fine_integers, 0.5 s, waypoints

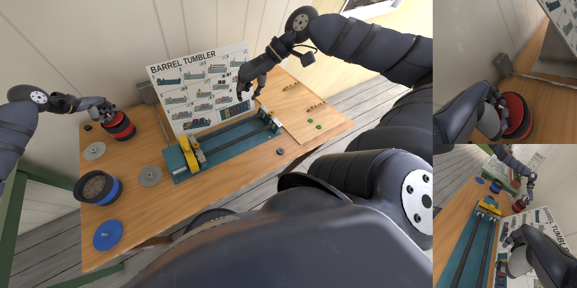R 431 -301 1040, 0 0 -100, 28 96 0, 17, tips 15 24 125, 16 69 126, 7 43 74, -9 40 66, -21 39 59. L 654 182 935, -10 -17 -98, -82 57 -1, 0, tips 17 -36 106, 19 -53 108, 6 -44 70, -10 -40 62, -21 -40 56. Base. Camera 112 -30 1386, 47 -22 -85, -43 -90 0
43148,-30105,104010,4372,31080,-43,1739,1532,2395,12464,1556,6925,12562,655,4342,7415,-943,4043,6604,-2132,3888,5933,65433,18230,93484,13770,-26278,1534,0,1742,-3639,10579,1896,-5283,10780,621,-4404,7009,-1008,-4008,6206,-2097,-3988,5582,0,0,0

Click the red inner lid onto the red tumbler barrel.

43104,-30055,104065,4372,31079,-44,1757,1537,2328,12485,1605,6885,12566,652,4350,7433,-946,4057,6605,-2109,3892,5880,65598,18248,93402,13708,-26197,1845,2,1760,-4255,10327,1992,-4682,10424,628,-4414,6424,-1001,-4110,5755,-2128,-4105,5186,0,0,-1
